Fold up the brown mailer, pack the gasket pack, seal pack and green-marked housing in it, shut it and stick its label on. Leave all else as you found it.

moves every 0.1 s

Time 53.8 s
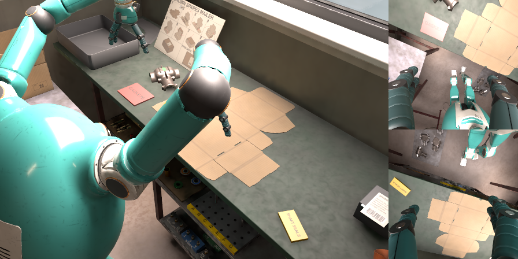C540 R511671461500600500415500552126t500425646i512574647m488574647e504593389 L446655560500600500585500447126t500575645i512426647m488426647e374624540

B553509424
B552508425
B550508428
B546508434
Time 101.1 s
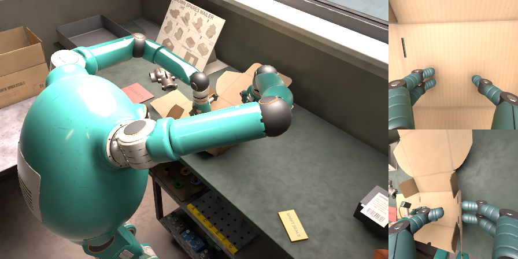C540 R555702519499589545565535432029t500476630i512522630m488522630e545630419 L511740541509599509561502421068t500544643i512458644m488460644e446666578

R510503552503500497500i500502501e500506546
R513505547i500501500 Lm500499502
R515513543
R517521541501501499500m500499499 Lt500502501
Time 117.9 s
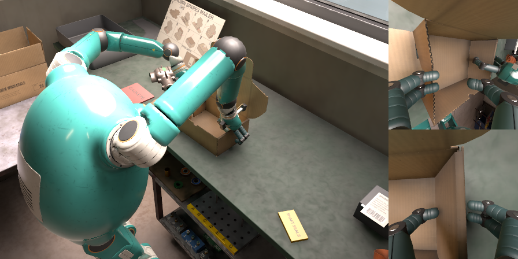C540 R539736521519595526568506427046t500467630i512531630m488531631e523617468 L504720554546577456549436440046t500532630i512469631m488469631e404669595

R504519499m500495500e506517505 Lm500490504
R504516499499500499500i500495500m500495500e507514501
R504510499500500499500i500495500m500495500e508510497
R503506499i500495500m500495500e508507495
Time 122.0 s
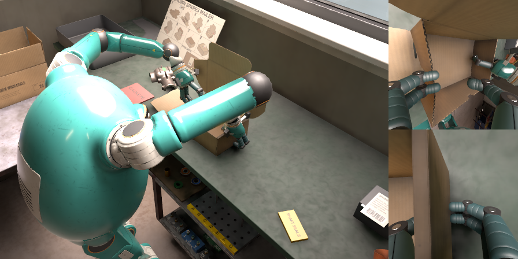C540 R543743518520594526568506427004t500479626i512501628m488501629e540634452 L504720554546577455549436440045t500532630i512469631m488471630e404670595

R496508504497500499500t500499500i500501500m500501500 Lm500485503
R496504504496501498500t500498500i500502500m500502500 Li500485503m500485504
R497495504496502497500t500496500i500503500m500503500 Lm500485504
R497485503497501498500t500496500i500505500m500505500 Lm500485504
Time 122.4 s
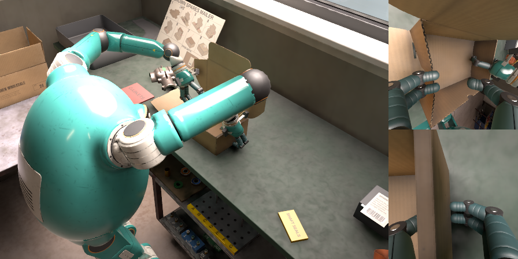C540 R542743518522595521567501426009t500476626i512503629m488503629e538633455 L504720554546577455549436441045t500532630i512469631m488470630e404670595

R496475500497500501500t500494502i500516501m500515501
R494467495494500505500t500499503i500518501m500517501
R490463491491500509500t500503503i500512502m500512501 Li500486503
R488461491490500511500t500506502i500504501m500505500
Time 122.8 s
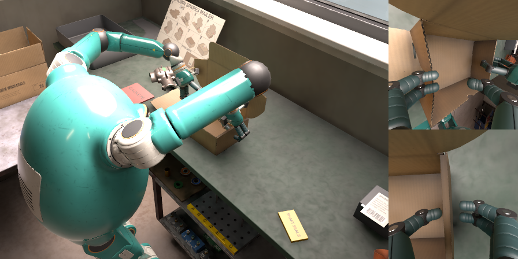C540 R540731517519597516567499426027t500473628i512518630m488517630e537624451 L504720554546577455549436441046t500532630i512468631m488469631e404669595

R489464492491500510500t500506501
R493479495494500506500 Li500487503
R498495499497500503500
hold
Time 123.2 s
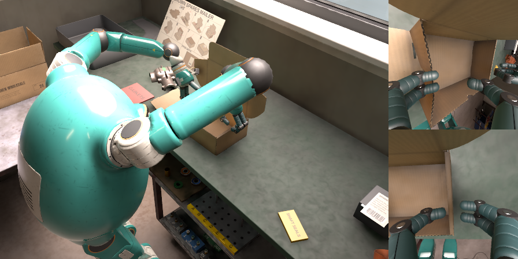C540 R536718513508600506567499426023t500479629i512519630m488519630e537621447 L504720554546577455549436441046t500532630i512468631m488469631e404669595

Li500488503
hold
hold
R501503501 Lm500487504
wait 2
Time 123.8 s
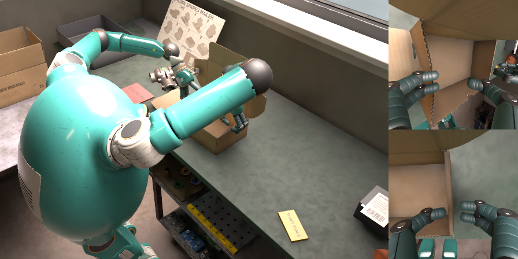C540 R536719514507600505567499426022t500480629i512519630m488519630e537621447 L505720554546577455549436441046t500532630i512468631m488469631e404669595

Li500489504
hold
R500502501
R493502509e495498510 L497508503
R481503521 L497499506499501501500
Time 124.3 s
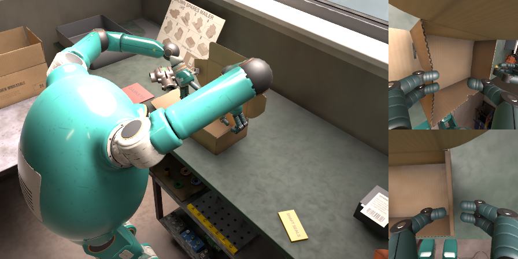C540 R535719515507600506567500426022t500480629i512519630m488519630e537621449 L504720555546577455549436441047t500532630i512469631m488468631e404669595

R474504528499500500500 L493492512i500489503m500488503
R472505529499501501500 L488489518i500492501m500493501
R477512524 L480493525501500503500i500498500m500503499
R485524515 L473504532505500507500i500507497m500510497
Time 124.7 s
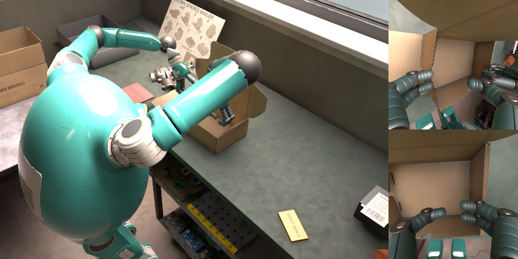C540 R524722527506600505566499425022t500480629i512519630m488519630e532624461 L499716562544578456550438440056t500532630i512459634m488458634e399666596

R492536507 L470514537506500508500i500510497m500511497
R498542503 L470517539507500509500
R500543501e499525514 L470516540507500509500e488490501
R500539500e498523512 L469516540507500509500
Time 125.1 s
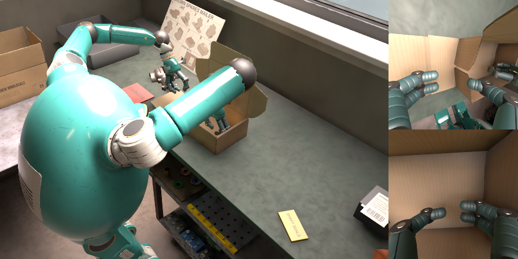C540 R522738529506600504566499425022t500480629i512519630m488519630e531634468 L486722579533587464557451434047t500532630i512468631m488468631e392662596

R500532499e499520509 L470517538507500509500
R500523500 L473518535507500509500
R500516499m500500501 L480524525505500507500
R500515498t500500501i500498500m500500502 L490529514503500504500
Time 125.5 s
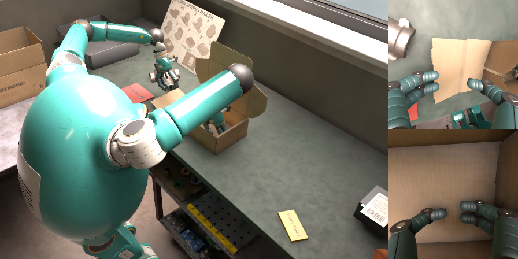C540 R522745529507600506566500425021t500480628i512519629m488519628e531638470 L474729594523593473562464430046t500532630i512468631m488468631e389661596

Rt500504499i500496499m500497501 L498532505
Rt500508498i500492498m500493500 L501530501
Rt500509498i500492498m500492500 L505521496499500498500
Rt500506499i500495499m500494501 L511507491496500495500
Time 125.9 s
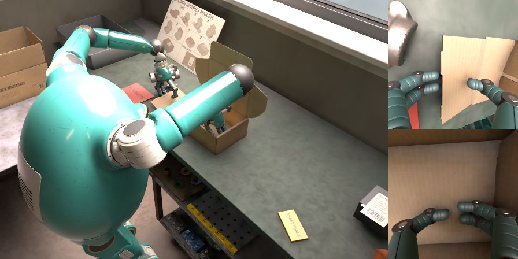C540 R523746528507600505566499425011t500487624i512513627m488516625e531639470 L474741594523594473562465430046t500532630i512468631m488468631e390666595

Rt500502501i500499501m500496503 L510500491495500496500
Rt500498503i500502502m500500504 L506500495
Rt500496504i500504503m500502505
Rt500494504
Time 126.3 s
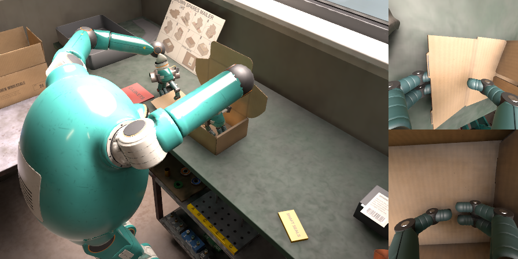C540 R523746528507600505566499425006t500489624i512512626m488514624e531639470 L476741591526592469561460431046t500532630i512469631m488469631e391668595

Rt500493505i500505504m500503506
R498512500i500506504m500504506 L502496499497500497500i500501500
R498513500t500493505 L504487496494500494500
L505479494492500491500
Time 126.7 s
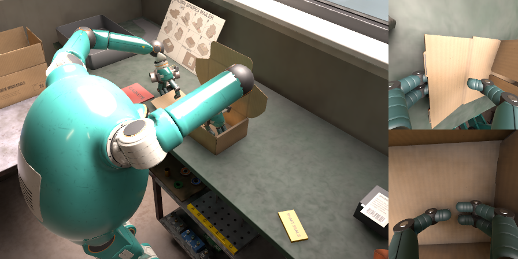C540 R523746529507600505566499425008t500488624i512512626m488514624e531639470 L477740590528590467559456433046t500532630i512469631m488469631e389668595

Rt500493505 L506474492491500488500
L508470489489500485500
Ri500506504m500504506 L510467486488501482500i500500499
L512465484487502479500
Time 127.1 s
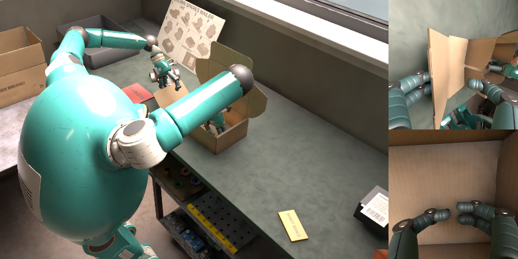C540 R523746529507600505566499425010t500487624i512513626m488515625e531639471 L480725585547574453546434441046t500532630i512469631m488469631e382667594

L514465480487502477500
L517468476487503477500i500501500
L520471473489504478500
L522477471492504481500e503519497
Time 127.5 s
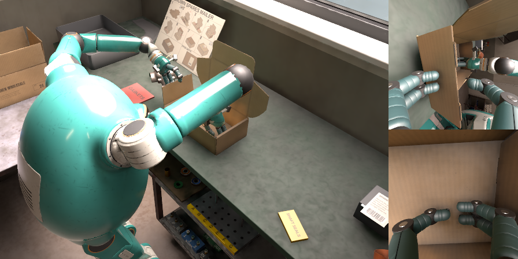C540 R523746529507600505566499425011t500487624i512514627m488516625e531639471 L487710574565546439518413454046t500532630i512469630m488468631e377673593

L524483469495503485500m500501500
L525490468497502490500
L525496469499501493500
L521503477500500496500
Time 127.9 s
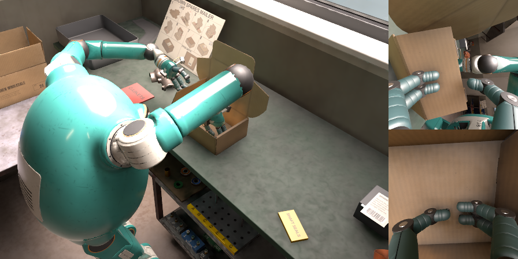C540 R523746529507600505566499425011t500487624i512514627m488516625e531639471 L497704560569532435501410457045t500532630i512469630m488470630e383680592

L513510487
L506510495
L502505499500500500500
L501503501m500497501
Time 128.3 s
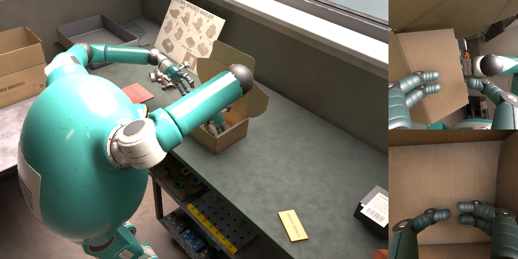C540 R522746529507600505566499425011t500487624i512514627m488516625e531639471 L500707557570531435500410457044t500532630i512469630m488472630e385682592

hold
Lm500496501
L501505503m500495502
L501510506
L500515509m500494502
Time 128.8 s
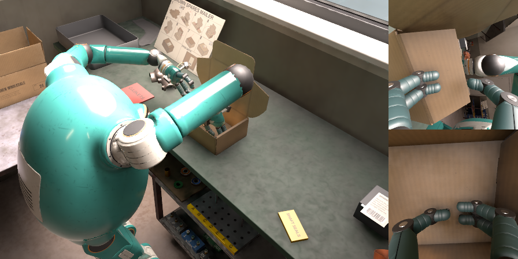C540 R523746529507600505566499425011t500487624i512514627m488516625e531639471 L500708557570531435500410457044t500532630i512469630m488472629e385683591

L499519511501499501500
L500522510503499503500m500492503
L501524508505498505500m500490504
L504522503510496510500m500488505
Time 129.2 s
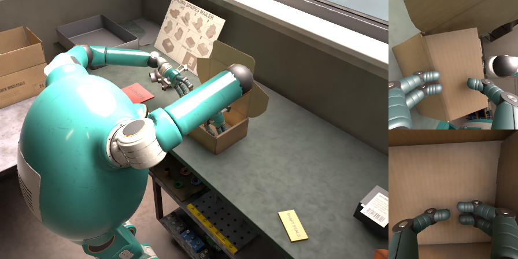C540 R522746529507600505566499425011t500487624i512514627m488516625e531639471 L499716562570537438505412453044t500532630i512471630m488472629e385684591

L508517497517493516500m500490504
L508510496522491519500m500495502
L507508496522490519500i500498502m500503499
L507509497521491519500i500499502m500506498
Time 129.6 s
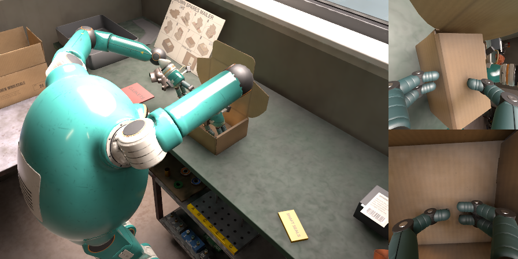C540 R522746529507600505566499425011t500486624i512514627m488516625e531639471 L501721561562568461531433433049t500532629i512469630m488463633e393665596

L507511499522490520500
L507513500523490521500m500504499
L506516502522490519500i500501500
L505519503519491517500
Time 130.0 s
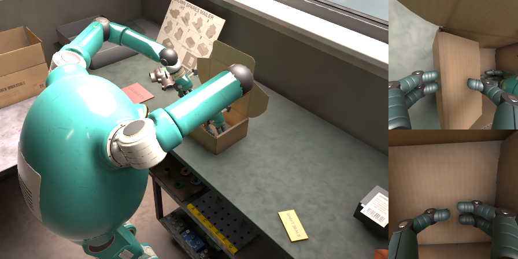C540 R522746529507600505566499425011t500486625i512514627m488516625e531639471 L503726560543590493555468422047t500532629i512468631m488468631e411658595

L503521503516493514500e542500489
L503521503513495511500
L502520502509496507500
L501516501505498504500
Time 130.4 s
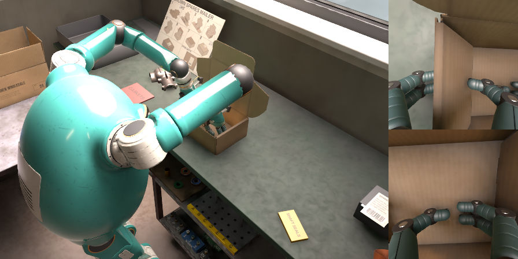C540 R522746529507600505566499425011t500486625i512514627m488516625e531639471 L504735561528595514564492424047t500532630i512468631m488469631e425659590

L500509502i500501499
hold
hold
hold
L501506501501499501500t500501501i500505500m500505500
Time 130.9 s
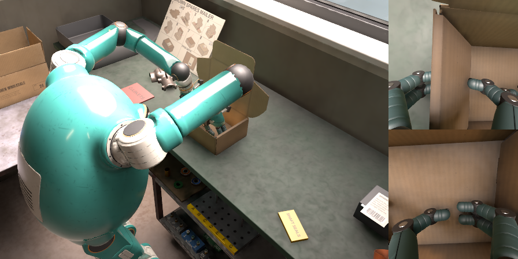C540 R522746529507600505566499425011t500486625i512514627m488516625e531639471 L503737562527595516565495424046t500533630i512469630m488469631e426660590

L501511501501499502500
L500512502i500501500m500505500
L499509503t500492497i500504498m500505498
L499507503t500483494i500510496m500510496
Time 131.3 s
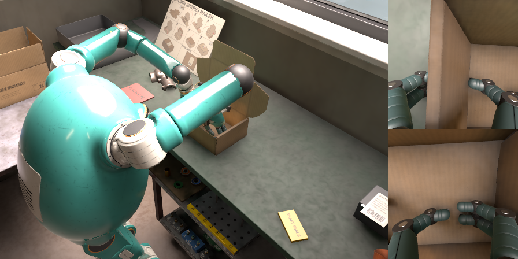C540 R522746529507600505566499425011t500486625i512514627m488516625e531639471 L503740562525595517565496424043t500533630i512472630m488473631e427662590

L499505504t500478490i500515493m500514493
L499502504t500484493i500513495m500512495
L499500503t500487495i500514495m500514495
L499499504t500487495i500514496m500514496
